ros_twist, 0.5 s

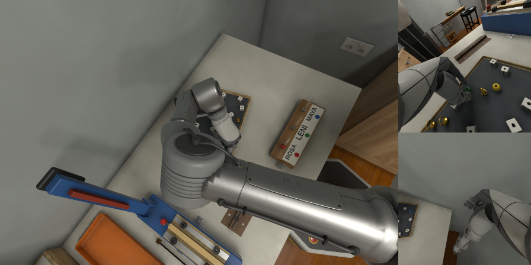R 623 -40 461, 0 0 -100, 100 0 0, 104, tips 9 -10 133, 25 112 135, 7 113 135, -11 113 131. L 502 308 32, -1 14 -99, 100 4 0, 10, tips 16 -32 134, 16 -71 135, 7 -47 80, -11 -44 71. Camera 331 442 778, 34 -12 -93, -63 -77 -13

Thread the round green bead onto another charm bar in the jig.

right_twist: {linear: {x: 0.000, y: 0.000, z: 0.000}, angular: {x: 0.00, y: 0.00, z: 0.00}}
right_gripper: {position: 0.104}
right_thumb: {thumb_x: 0.000, thumb_y: 0.000, thumb_z: 0.000}
right_index: {index_x: 0.000, index_y: 0.000, index_z: 0.000}
right_middle: {middle_x: 0.000, middle_y: 0.000, middle_z: 0.000}
right_ring: {ring_x: 0.000, ring_y: 0.000, ring_z: 0.000}
left_twist: {linear: {x: -0.001, y: 0.002, z: -0.013}, angular: {x: 0.00, y: 0.00, z: 0.00}}
left_gripper: {position: 0.000}
left_thumb: {thumb_x: 0.000, thumb_y: -0.006, thumb_z: 0.000}
left_index: {index_x: 0.001, index_y: 0.005, index_z: -0.001}
left_middle: {middle_x: 0.000, middle_y: 0.000, middle_z: 0.000}
left_ring: {ring_x: 0.000, ring_y: 0.000, ring_z: 0.000}
